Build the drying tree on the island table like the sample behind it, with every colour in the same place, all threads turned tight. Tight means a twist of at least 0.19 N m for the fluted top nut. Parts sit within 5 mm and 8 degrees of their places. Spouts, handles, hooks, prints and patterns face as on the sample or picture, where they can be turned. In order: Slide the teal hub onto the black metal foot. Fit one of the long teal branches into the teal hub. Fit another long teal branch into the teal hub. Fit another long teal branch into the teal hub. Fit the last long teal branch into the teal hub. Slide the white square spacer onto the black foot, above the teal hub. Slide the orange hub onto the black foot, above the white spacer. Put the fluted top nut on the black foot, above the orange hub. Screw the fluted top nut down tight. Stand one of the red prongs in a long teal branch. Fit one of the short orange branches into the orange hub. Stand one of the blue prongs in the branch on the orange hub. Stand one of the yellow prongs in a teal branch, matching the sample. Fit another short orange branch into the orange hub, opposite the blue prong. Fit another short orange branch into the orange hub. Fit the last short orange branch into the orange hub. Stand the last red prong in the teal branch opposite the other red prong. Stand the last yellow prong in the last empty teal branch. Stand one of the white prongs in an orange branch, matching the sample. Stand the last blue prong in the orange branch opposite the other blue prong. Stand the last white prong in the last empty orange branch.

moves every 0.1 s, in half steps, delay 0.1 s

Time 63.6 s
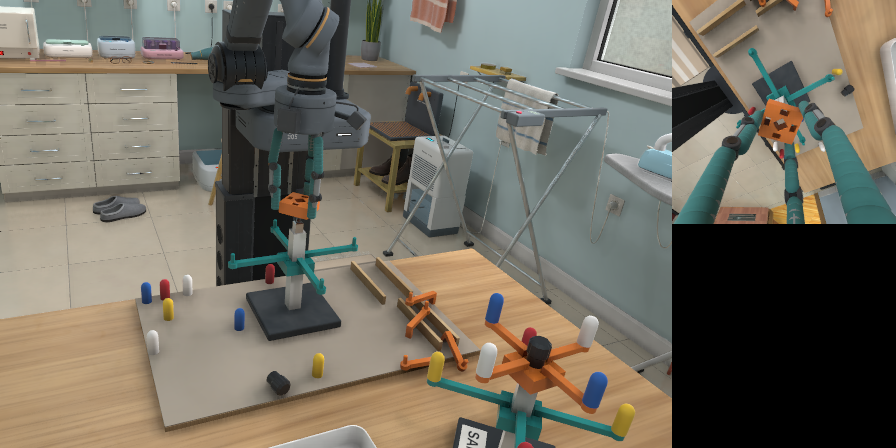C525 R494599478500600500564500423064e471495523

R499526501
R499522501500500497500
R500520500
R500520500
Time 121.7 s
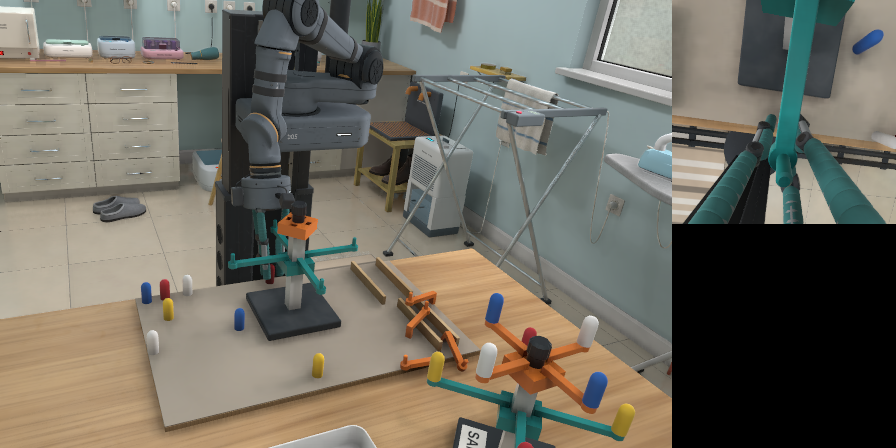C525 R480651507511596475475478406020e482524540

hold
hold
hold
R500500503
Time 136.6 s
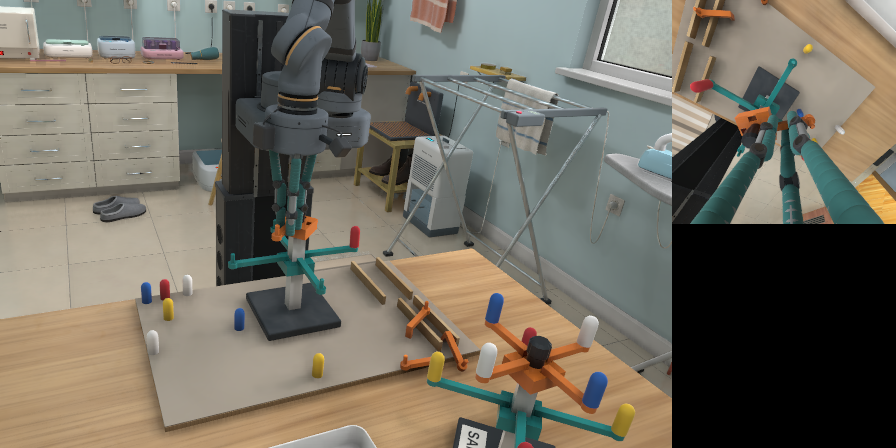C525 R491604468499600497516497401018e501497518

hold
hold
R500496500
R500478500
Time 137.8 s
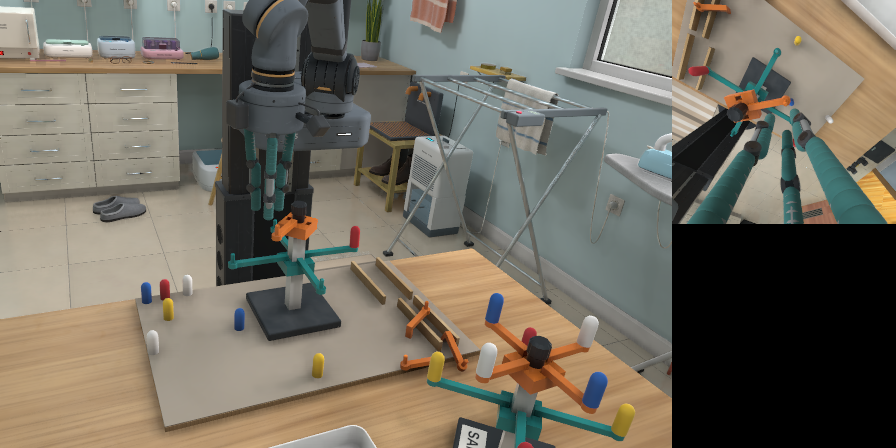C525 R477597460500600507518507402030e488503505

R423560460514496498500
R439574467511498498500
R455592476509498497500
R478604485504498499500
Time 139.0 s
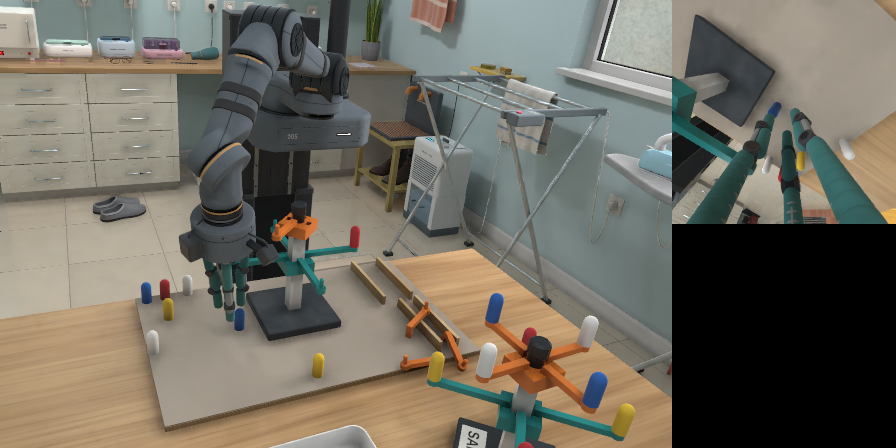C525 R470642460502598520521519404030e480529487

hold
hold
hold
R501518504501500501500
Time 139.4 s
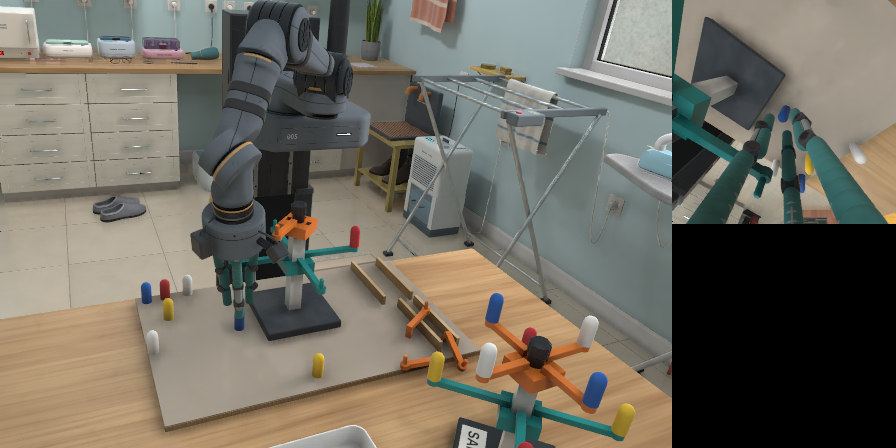C525 R471642462502598520521519404030e481528487

R501536507
R501542507
R500536506
R500522506
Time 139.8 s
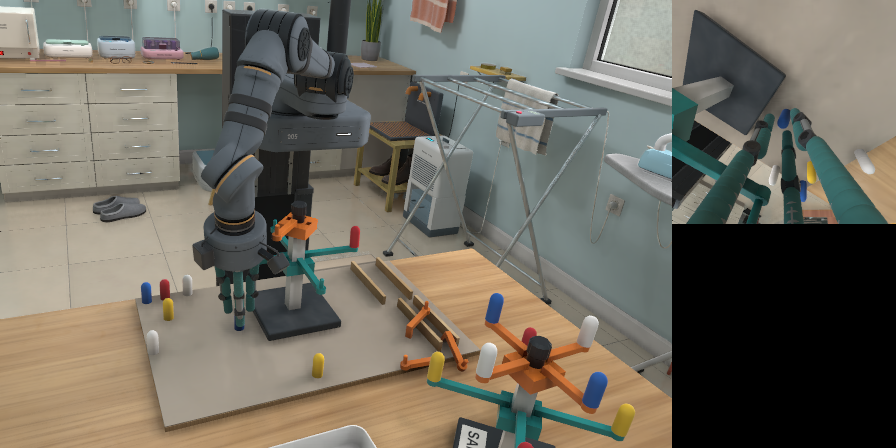C525 R471649463502598521521520404030e481534485

hold
hold
R500498500500500500479
R500500500
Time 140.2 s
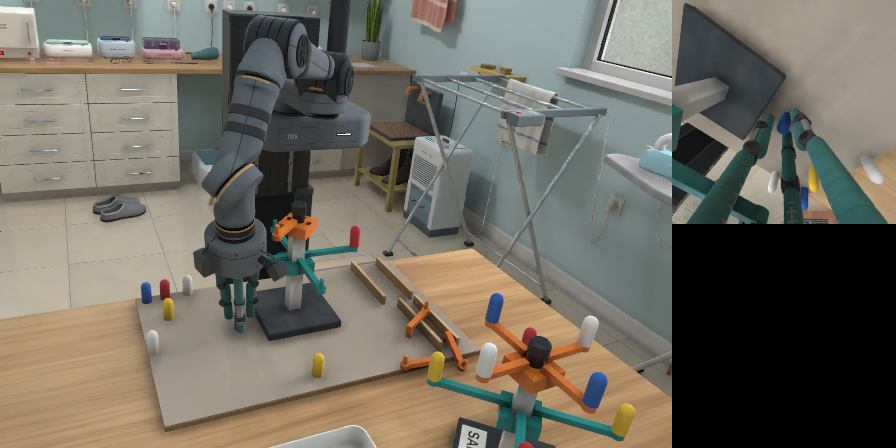C525 R471651464502598520521520404030e481534485

hold
hold
hold
hold
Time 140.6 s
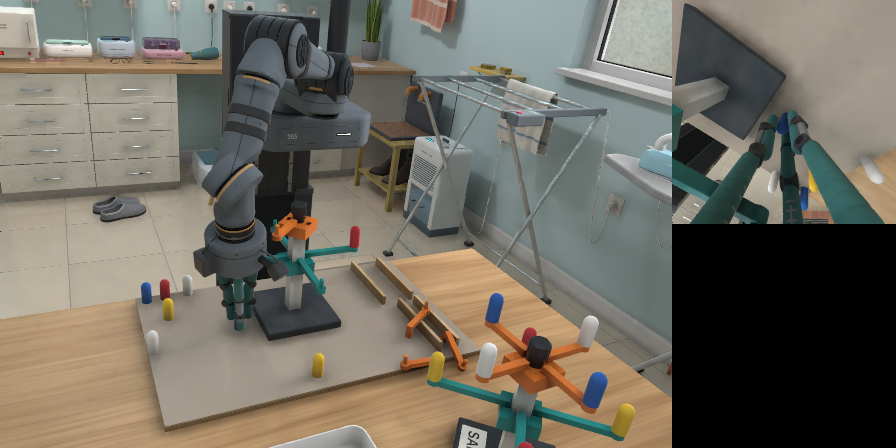C525 R471651464502598521521520404019e481534485

hold
hold
R499498499
R500484497
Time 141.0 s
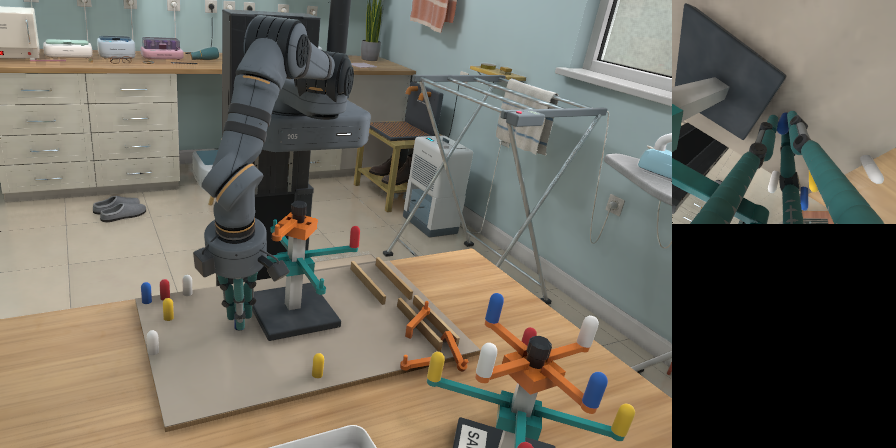C525 R471651464502598521521520404018e481534485

R500466494
R500444492499500501500
R500426489
R503412480500502500500
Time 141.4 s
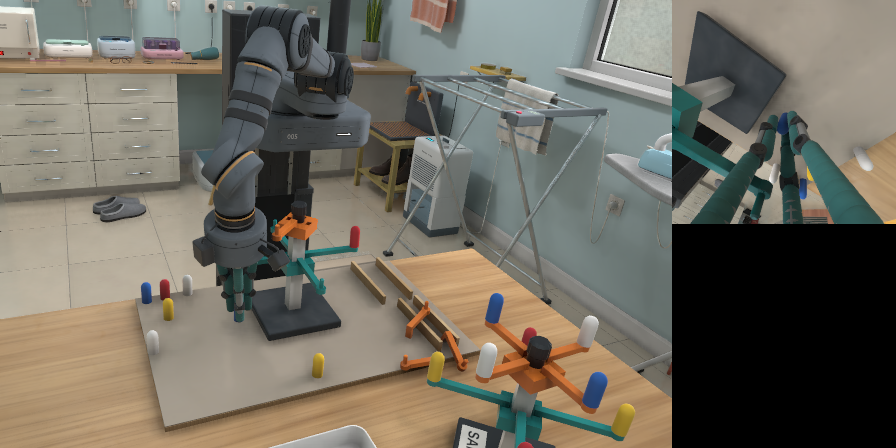C525 R471642462501598519521519404018e482526488

R505408470500502500500
R505410459500502500500
R507412449499502499500
R509418439497502500500
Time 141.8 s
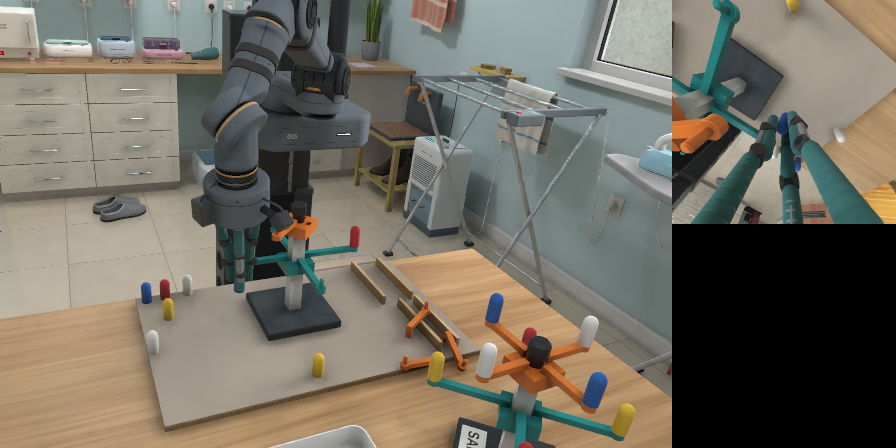C525 R472622455501598518519518403018e483518490

R509422437497502500500
R516420444497502500500
R524418458
R533426497497502500500
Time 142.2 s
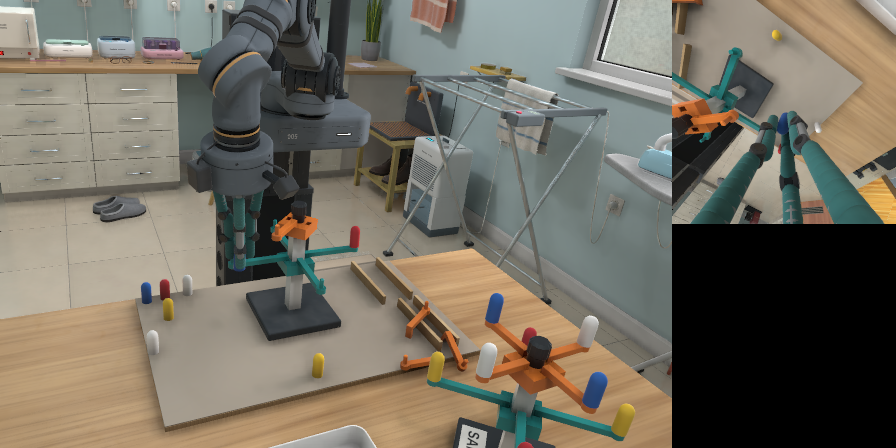C525 R474606444501599516518516403018e483518488

R539440535
R542456565497502500500
R540470578
R531486565
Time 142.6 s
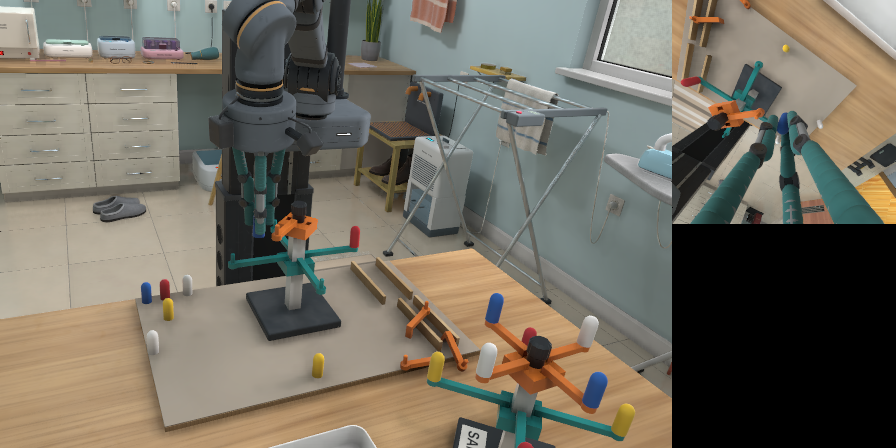C525 R483592451501599513517512402018e490504501

R519496543503502500500
R508502520
hold
hold
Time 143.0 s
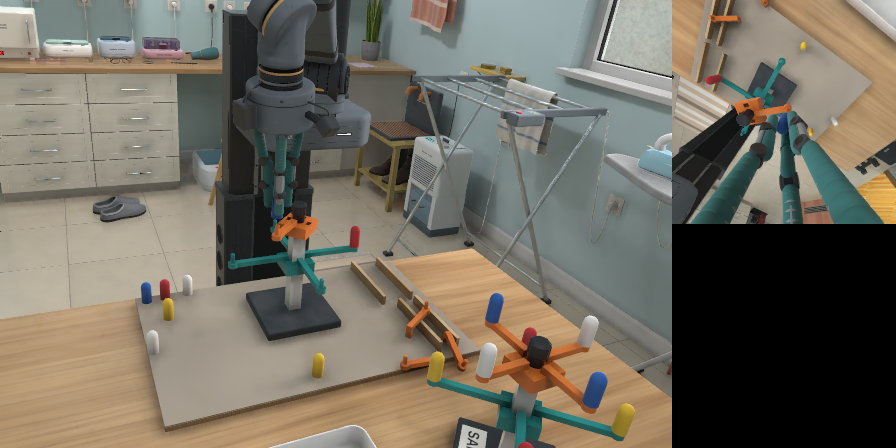C525 R487590459501599513516513402018e493501505

hold
R501512499501500499500
R501524499503500497500
R500524497506500497500
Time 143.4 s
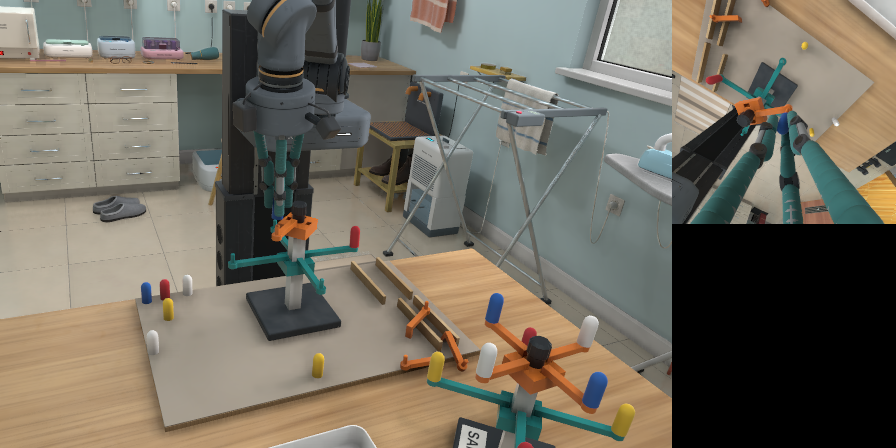C525 R487592459502599514516514402018e493501504

R499518496507500496500
R499514493510500496500
R497516491513500496500
R499522496510500496500
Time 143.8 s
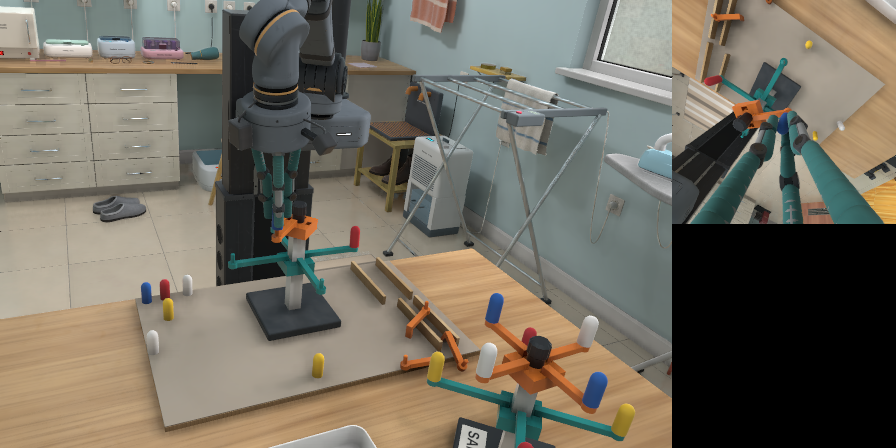C525 R487596458504598522517521404018e490507497

R499524499504500496500
R500522500501500499500
R501516501
R503506503493500504500
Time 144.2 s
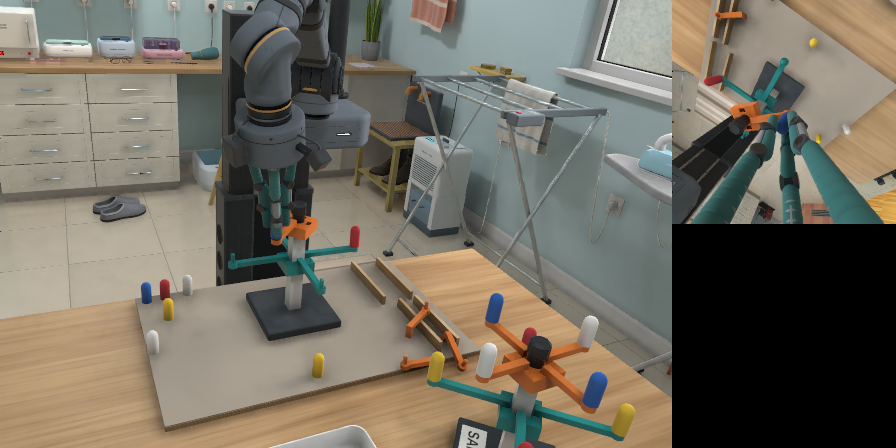C525 R487600458506597525517524404018e489510494

R503498506486500505500
R503492506481498507500
R503490506484498507500
R501494504493500504500
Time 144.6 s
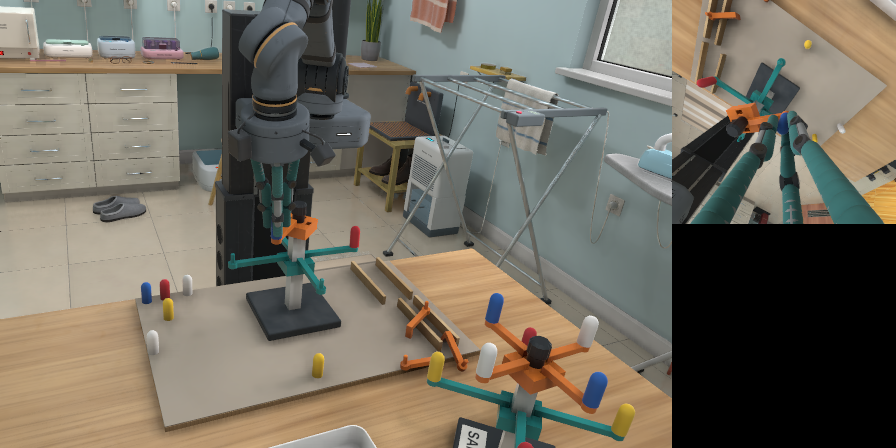C525 R487599459503599515517514402018e493503503

hold
hold
R500502500501500499511
hold
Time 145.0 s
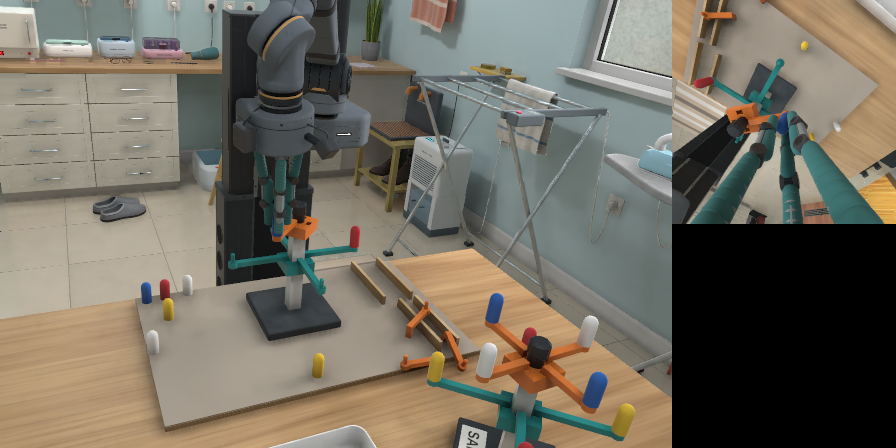C525 R487599459502599513516513402018e493503503

hold
hold
R500496500
R500478500
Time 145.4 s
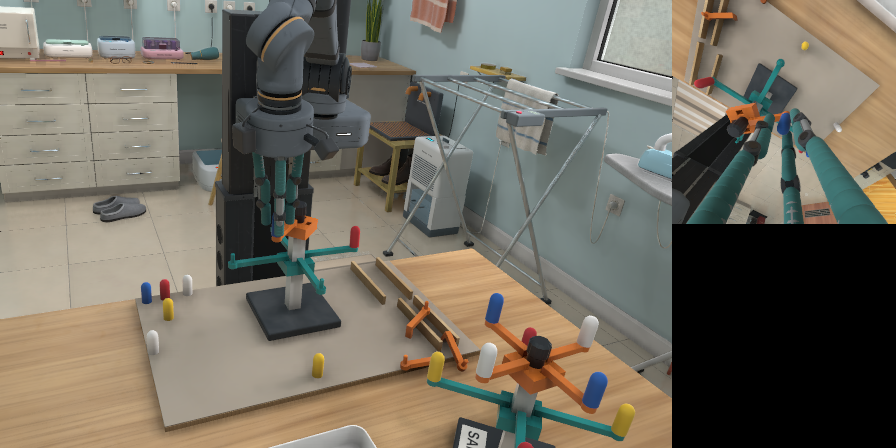C525 R487599459502599514516513402029e493503503

R501460499
R504446496499496501500
R510444488497492500500
R528474468496488498500
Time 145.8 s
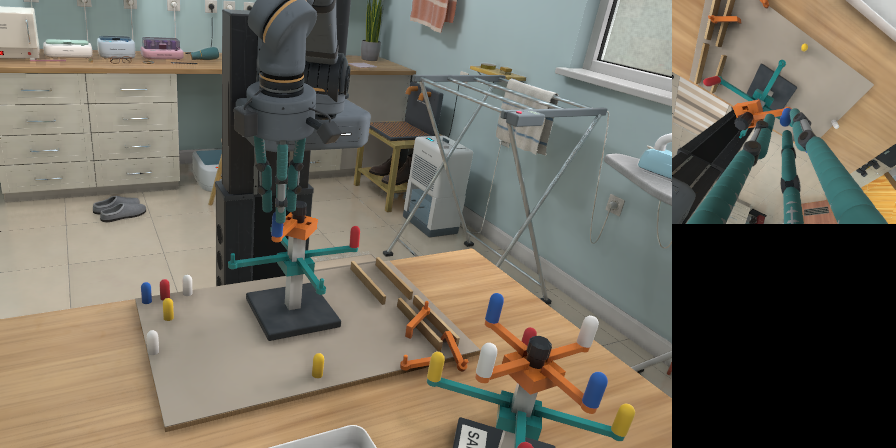C525 R488589458501599512518512402029e493500506

R547512450496486498500
R557546441496486498500
R557566438494484500500
R550582448493482498500e532558459
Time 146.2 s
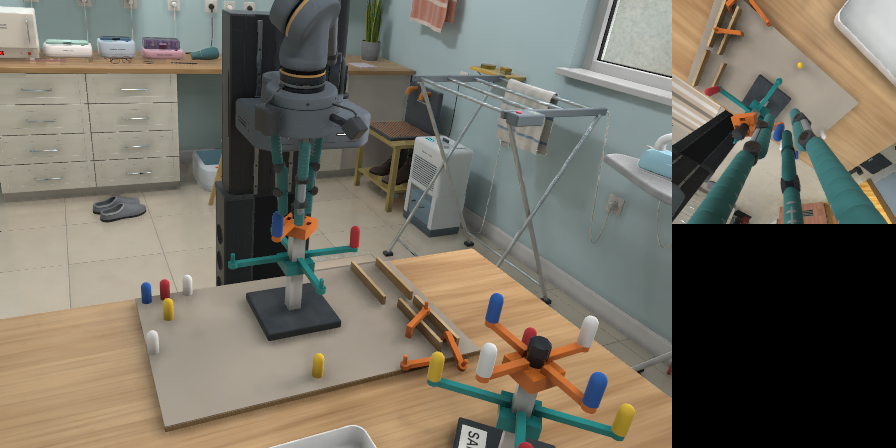C525 R498593448501600510528509405029e498508496

R541590456493484498500
R532594464492484500500
R525594471492484500500
R516592482493486498500
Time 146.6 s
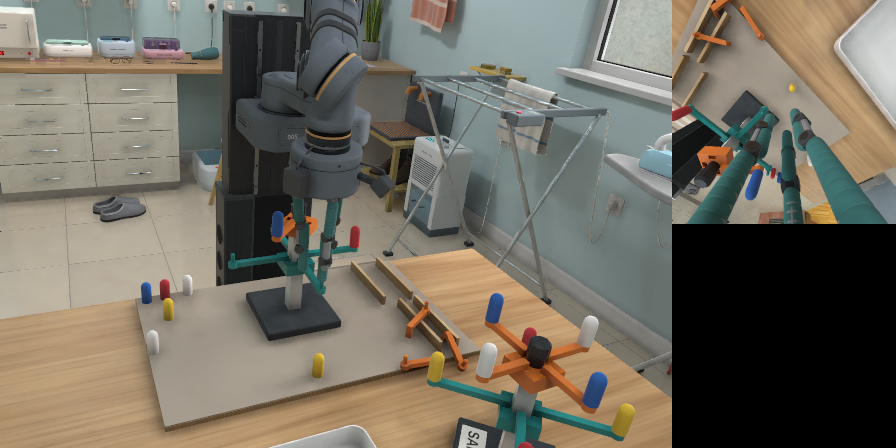C525 R506610439500600507539506408029e503518490

R512590486493486498500
R507590490492486500500
R504588493492486500500
R503572497494488500500
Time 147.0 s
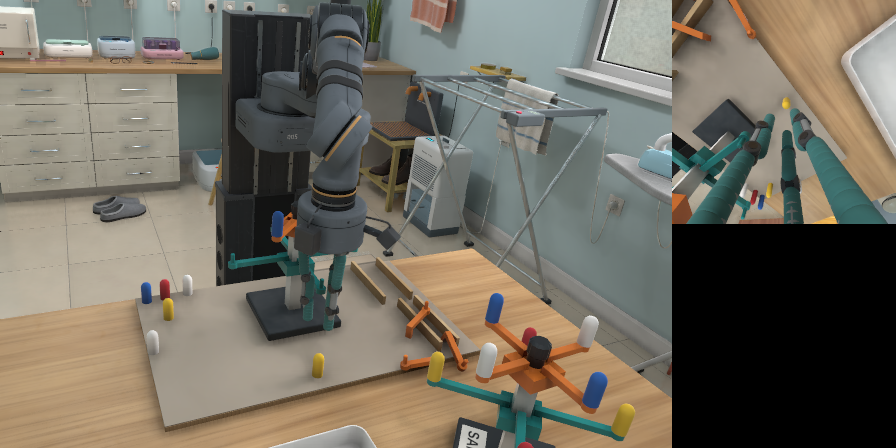C525 R509632436500600502550502414029e506531485

R500552500496492498500
R499528499
hold
hold
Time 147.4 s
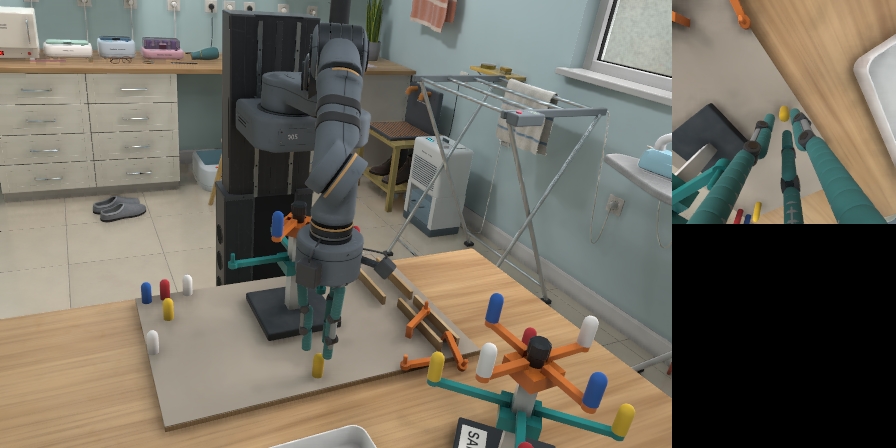C525 R509642436500600500554500416029e506534484

hold
R500518500499498501500
R499538501
R499544501
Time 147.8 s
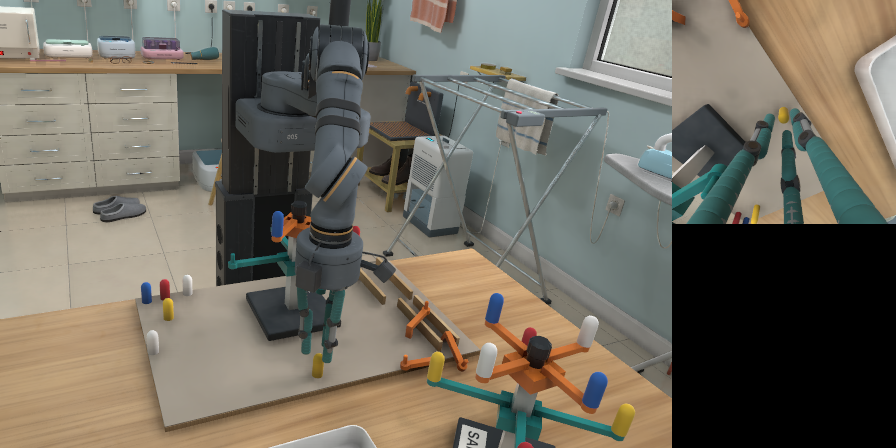C525 R509646436500600499555499417029e506537483

R500538500
R500524500
hold
hold
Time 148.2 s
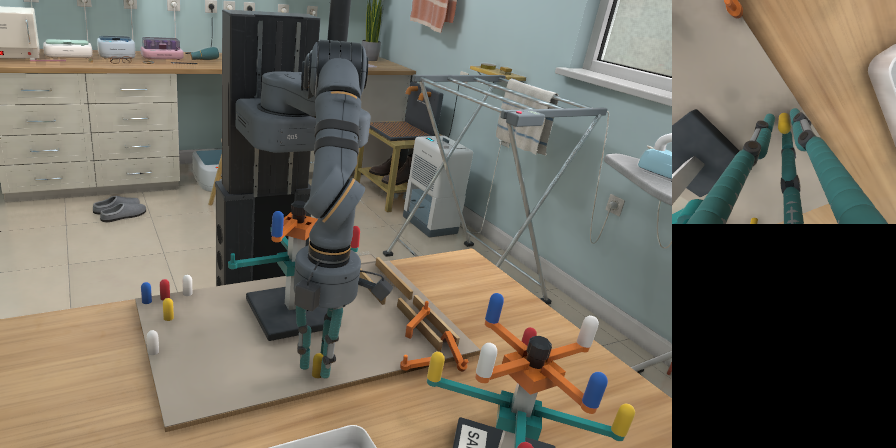C525 R509651436500600499555500417029e506541482

R500498500500500500480
hold
hold
hold
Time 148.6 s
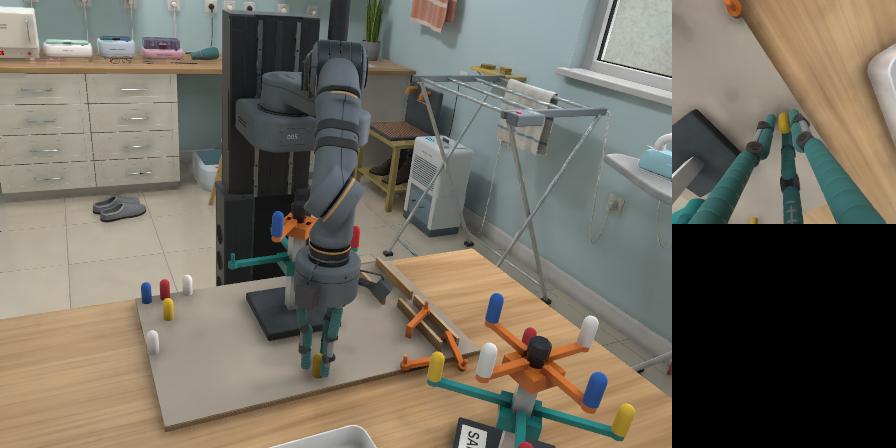C525 R509651436500600499555499417018e506541482

hold
hold
hold
hold
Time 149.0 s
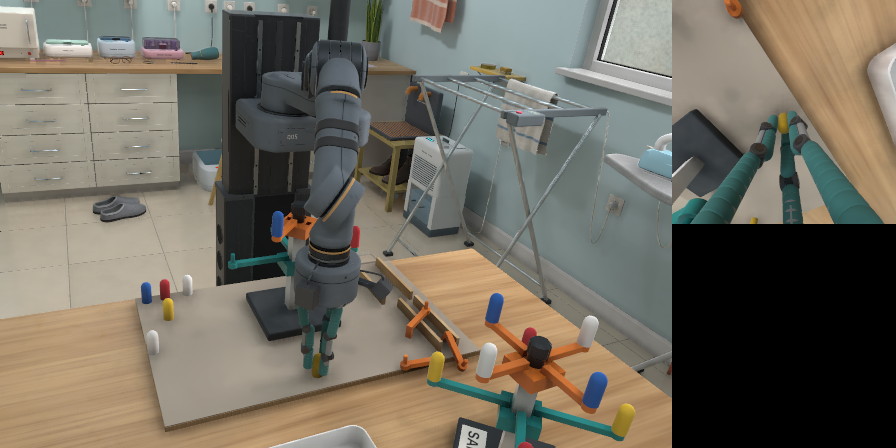C525 R509651436500600499555499417018e506541482

R500498500
R500482500
R500458500
R500430503
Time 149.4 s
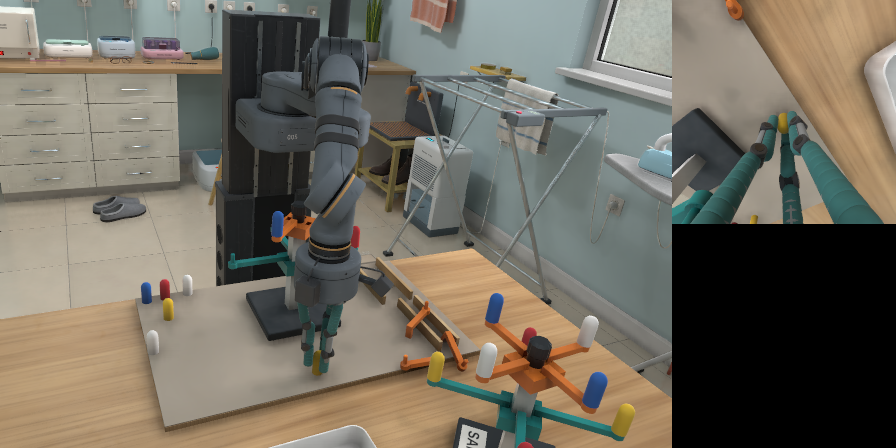C525 R509647436500600499555499417017e506537483

R501410507
R500400514
R498398521
R496402531504498502500
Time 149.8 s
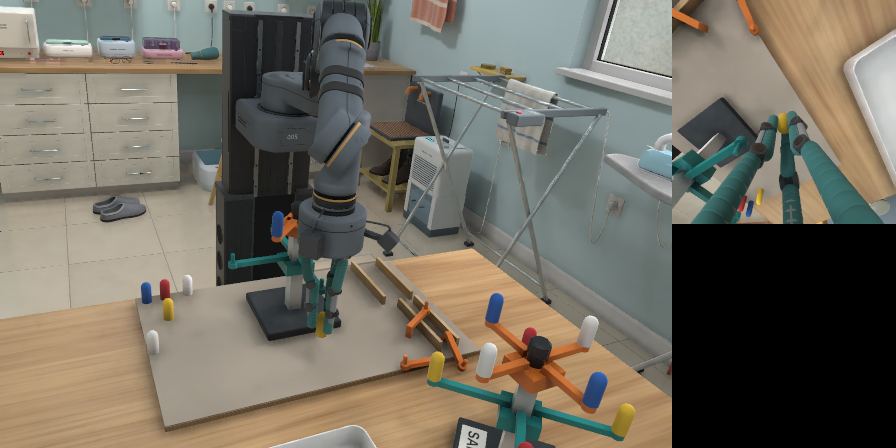C525 R509626438500600498555498417017e506522490

R496408542504496502500
R496426554
R495448556504498502500
R496482542504498502500
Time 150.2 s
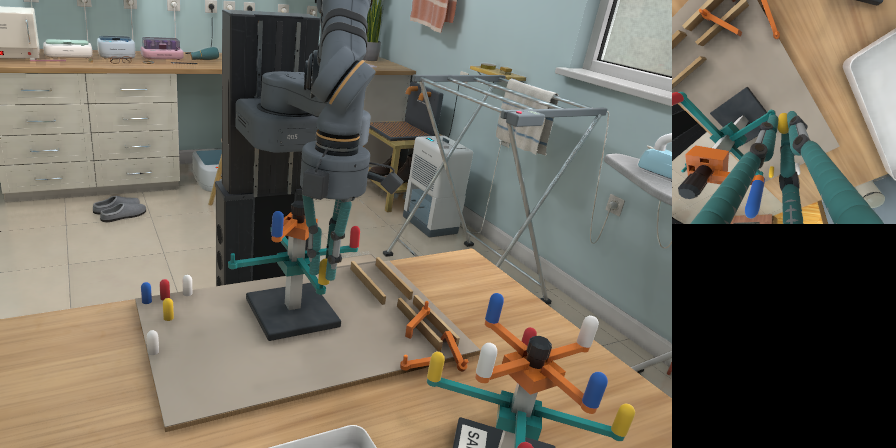C525 R508610447500600499557499418017e506510499

R498510524
R498516507
hold
hold
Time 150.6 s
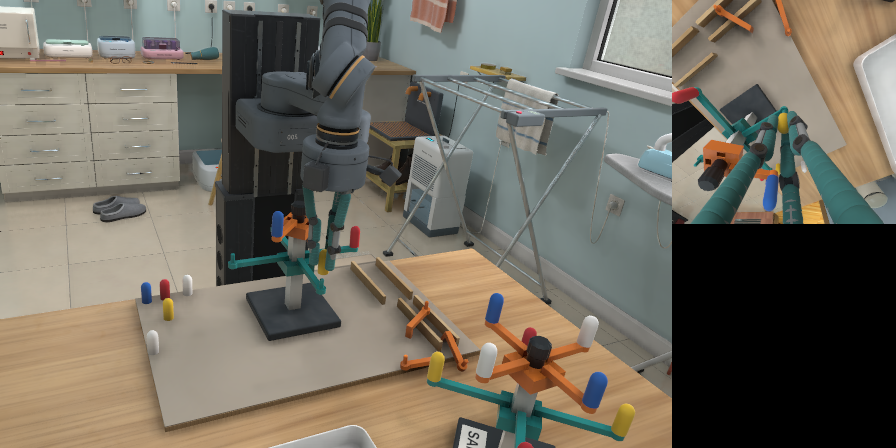C525 R507611452499600501558501418017e507507502

hold
R500510500
R499522499
R499522499503500500500
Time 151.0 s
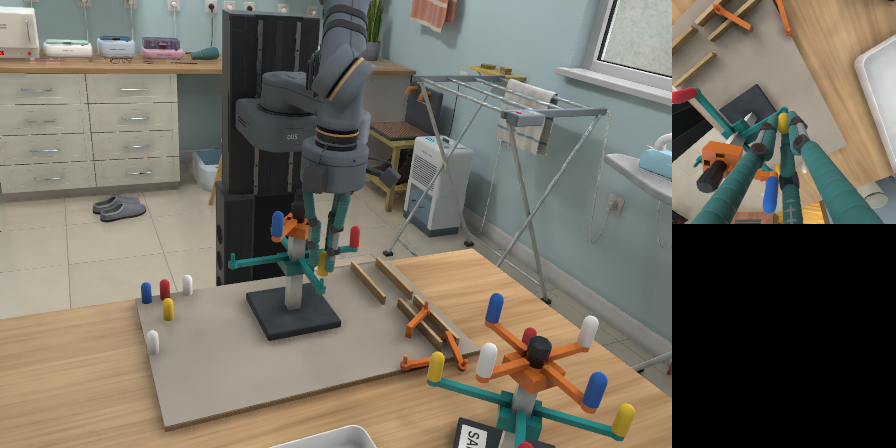C525 R507613452499600501558501418017e507508501

R501518499506500503500
R502518496508500506500
R502520496510500505500
R500522497508500503500
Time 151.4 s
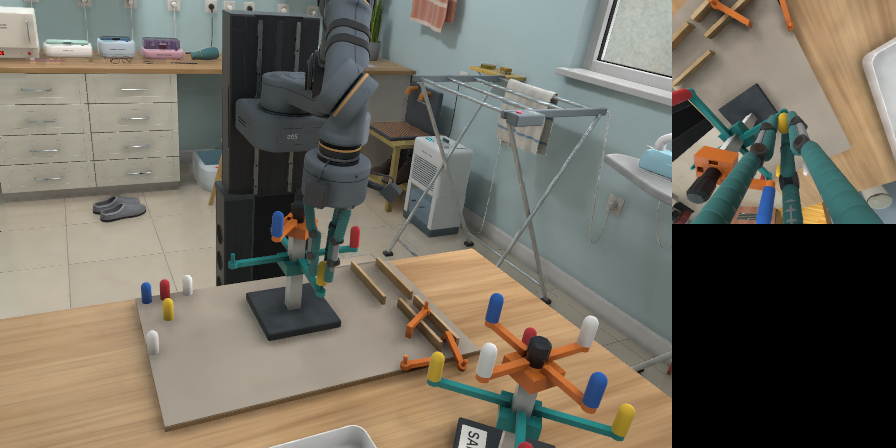C525 R508617451496600507557508418017e507513497

R499524501
R497522503
R498518504
R497506506492500497500
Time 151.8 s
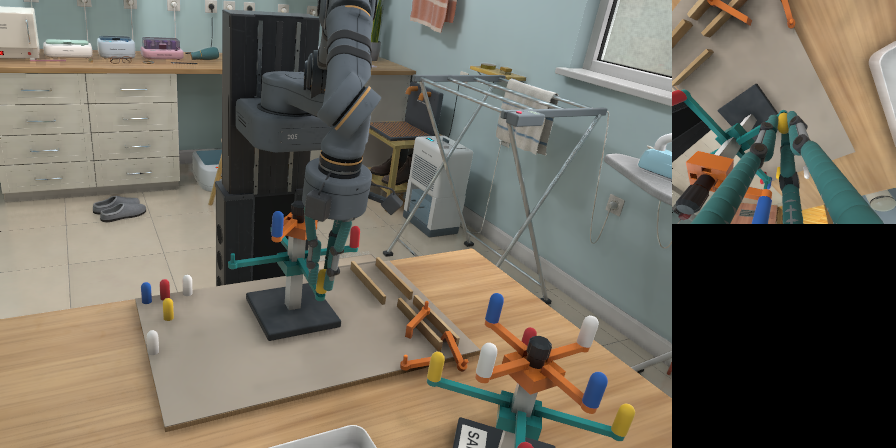C525 R508619451496600508557509419017e508515495

R495494510483500494500
R494484511480500491500
R495484510485500492500
hold
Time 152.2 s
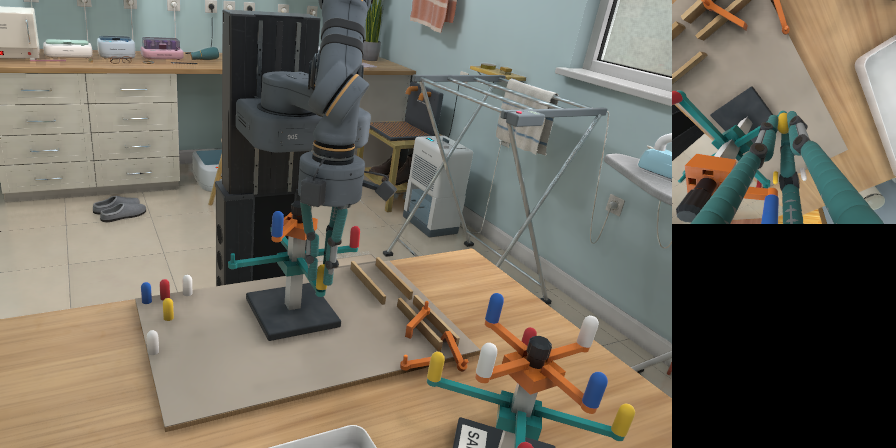C525 R507617452502600493558494418017e506507503

R499504501504500502500
R500506500
hold
hold
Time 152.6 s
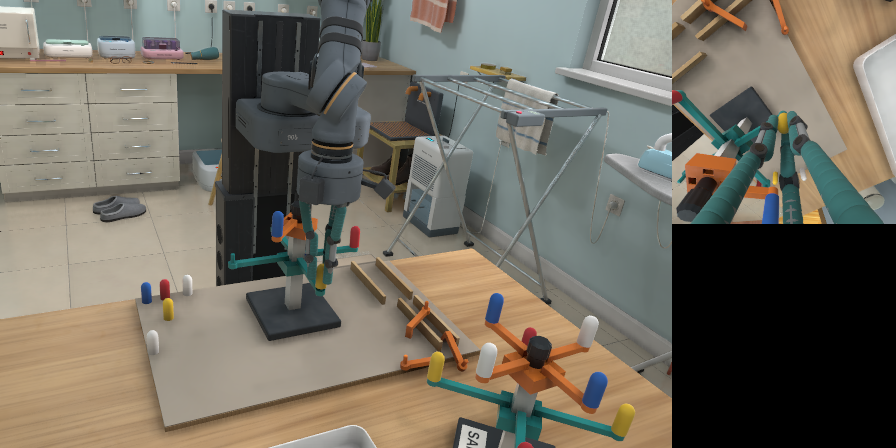C525 R507617452501600495558496418017e506508503

R501506499513500505500
R503512494525500509500
R502518493521500508500
R500520497510500505500
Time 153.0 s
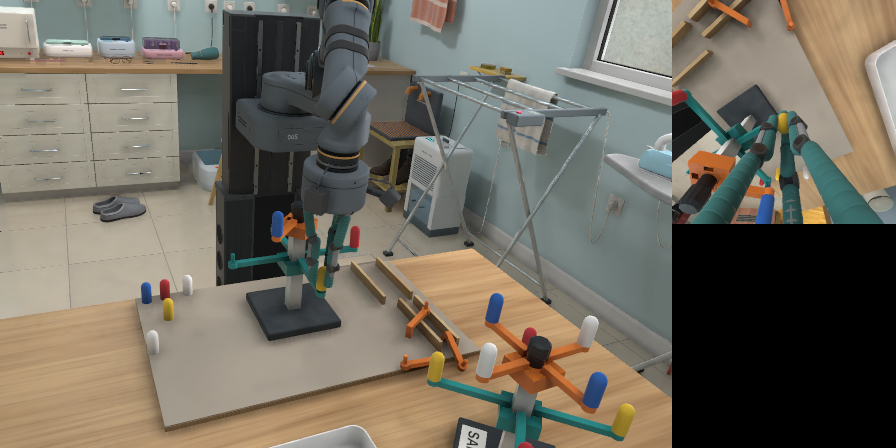C525 R508619451496600509557509419017e507515495

R499516501504500502500
R500516503
R498510504496500498500
R497498506487500495500
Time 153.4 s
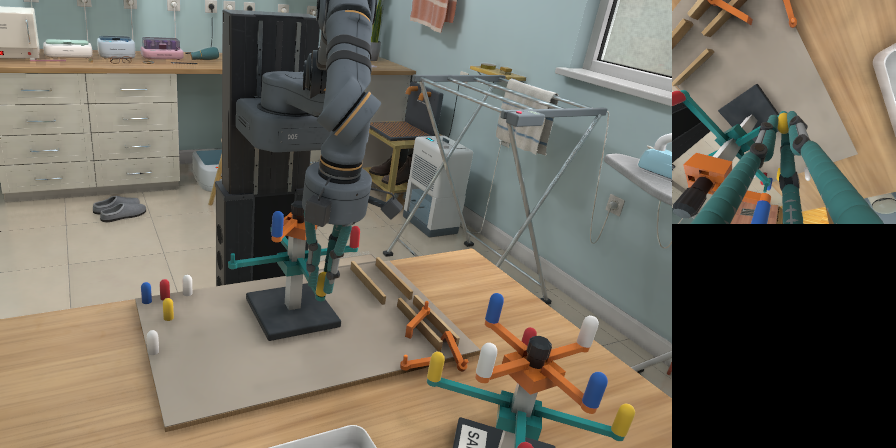C525 R508621451496599509557510419017e507517493

R496488507485500492500
R496484507485500492500
R496486507486500494500
R497486506489500494500
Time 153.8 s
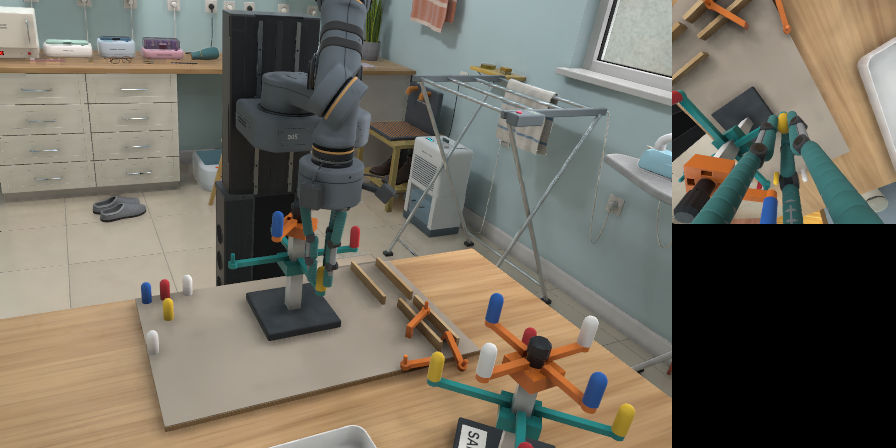C525 R507618452501600497558497418017e506510500

R498494504496500498500
R500502500504500502500
R501506499506500503500
hold
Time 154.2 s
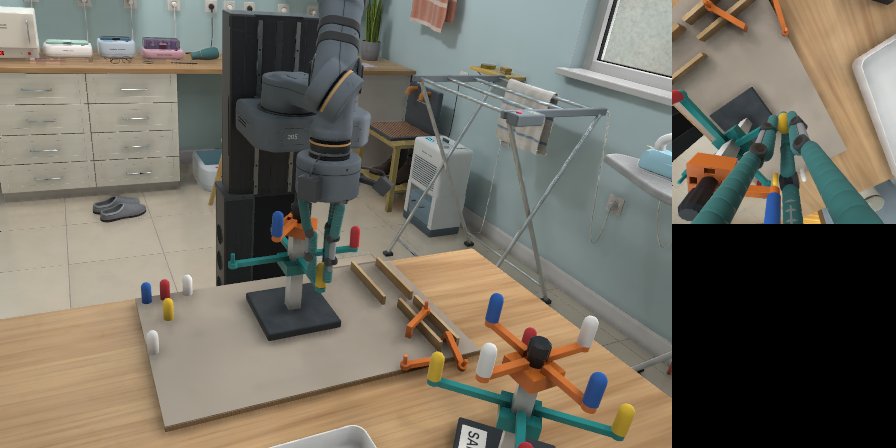C525 R507617452502600495558495418017e506508503

hold
R499498501
hold
hold
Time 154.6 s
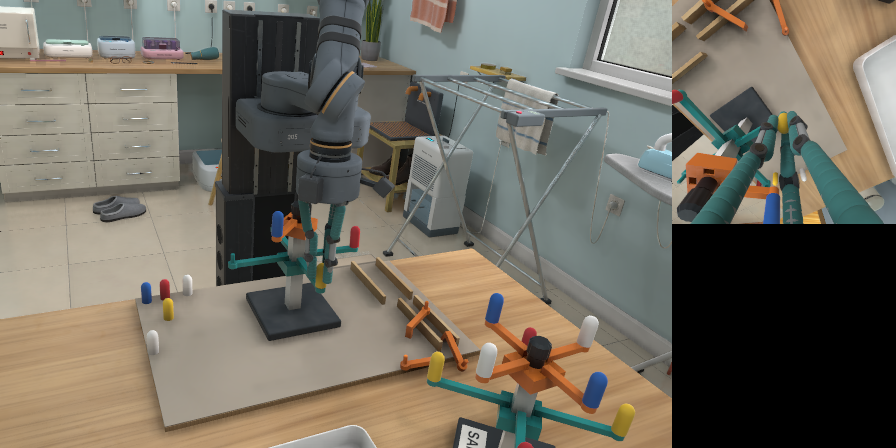C525 R507617452502600495558495419017e506508503

R500500500503500500512
hold
R500500500500500500500
hold
